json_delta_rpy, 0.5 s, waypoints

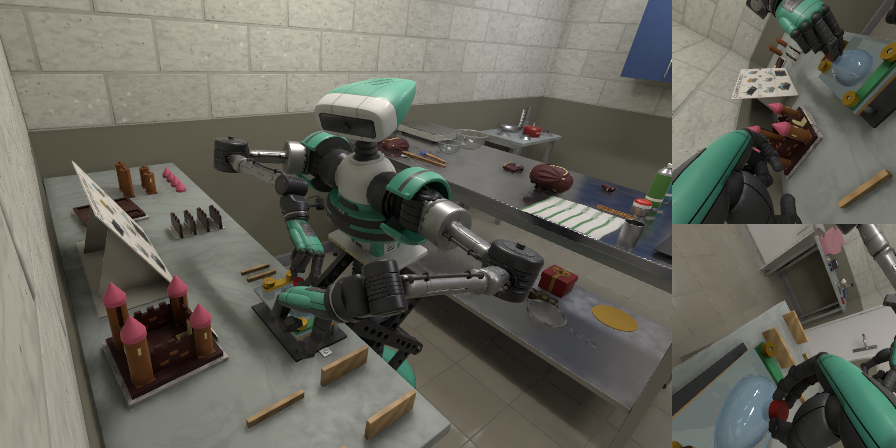R 362 149 129, 37 6 -93, -18 98 -1, 16, tips 14 31 124, 23 61 124, 5 62 125, -10 43 56, -22 41 51. L 517 365 188, 40 -13 -91, -4 99 -16, 16, tips 17 -26 107, 17 -69 108, 6 -44 74, -10 -40 66, -21 -39 60. Base. Camera 770 787 658, -55 -70 -45, -80 59 7

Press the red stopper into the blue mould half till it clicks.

{"right": {"position": {"x": 0.6, "y": 0.3, "z": 3.7}, "rotation": {"roll": -0.3, "pitch": 0.2, "yaw": 0.0}, "grip": 0.03, "thumb": {"thumb_x": 1.5, "thumb_y": 8.8, "thumb_z": -1.9}, "index": {"index_x": -0.4, "index_y": -1.8, "index_z": -0.2}, "middle": {"middle_x": 0.6, "middle_y": -5.3, "middle_z": -1.6}, "ring": {"ring_x": -0.1, "ring_y": 0.2, "ring_z": -0.2}, "little": {"little_x": 0.7, "little_y": -0.8, "little_z": 0.5}}, "left": {"position": {"x": 1.6, "y": 1.0, "z": -0.6}, "rotation": {"roll": -0.1, "pitch": 0.0, "yaw": 0.0}, "thumb": {"thumb_x": -0.1, "thumb_y": 0.8, "thumb_z": 0.1}, "index": {"index_x": -0.2, "index_y": 0.0, "index_z": -0.1}, "middle": {"middle_x": 0.0, "middle_y": 0.0, "middle_z": 0.1}, "ring": {"ring_x": -0.1, "ring_y": 0.2, "ring_z": -0.3}, "little": {"little_x": -0.4, "little_y": -0.4, "little_z": -0.6}}, "base": {"forward": -0.1, "left": 0.0, "turn_left": 0.0}}
